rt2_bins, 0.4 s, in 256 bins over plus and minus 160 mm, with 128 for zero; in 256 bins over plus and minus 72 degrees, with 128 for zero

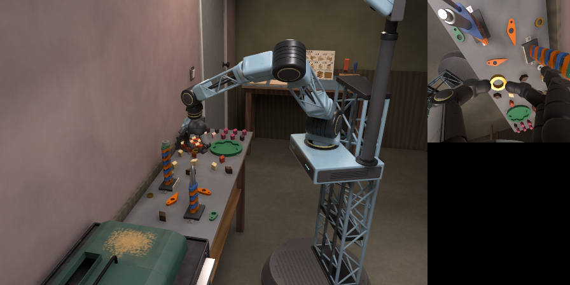R 652 -38 257, 0 -10 -100, 70 -71 7, 26, tips 0 -27 158, 30 95 177, 0 23 160, -30 95 176. Base. Camera 708 1483 1017, -8 -90 -43, -99 10 -2

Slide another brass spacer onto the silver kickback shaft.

0 142 198 140 128 128 141 236 128 128 128 128 128 128 128 128 128 128 128 128 128 128 128
